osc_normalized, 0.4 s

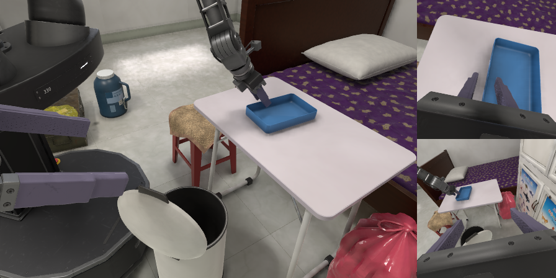R 470 -328 866, 56 67 -50, 77 -64 0, 110. L 633 320 594, 44 39 -81, 66 -75 0, 40. Camera 656 -536 1082, -18 76 -62, 97 24 1

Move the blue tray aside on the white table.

[0.000, 0.000, 0.000, 0.000, 0.000, 0.000, -1.00, -0.006, 0.001, -0.089, 0.000, 0.000, 0.000, 0.27]
